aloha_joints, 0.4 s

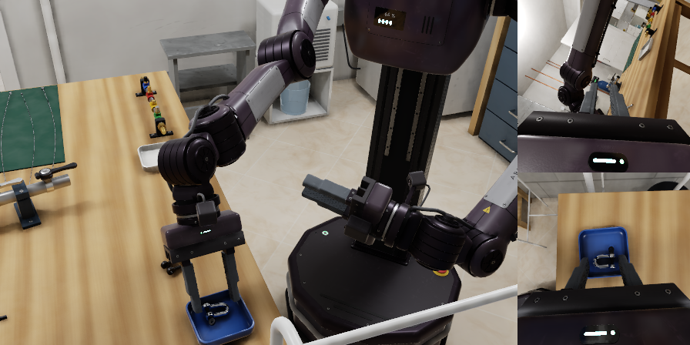R joints 65 -12 22 28 7 -72 121, 779 -86 29, 32 37 -87, 76 -65 0, 48. L joints 77 24 -127 57 66 46 -137, 585 -18 127, -2 -99 14, -32 -12 -94, 20. Torso joints 653. Camera 1267 219 665, -73 -36 -58, -44 90 1
[1.343, 0.421, -2.212, 0.992, 1.152, 0.810, -2.389, 0.18, 1.141, -0.213, 0.386, 0.494, 0.116, -1.253, 2.106, 0.43, 0.653]

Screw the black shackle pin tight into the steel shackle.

[1.345, 0.422, -2.213, 0.994, 1.152, 0.809, -2.390, 0.18, 1.004, -0.262, 0.141, 0.889, 0.281, -1.451, 2.113, 0.43, 0.653]
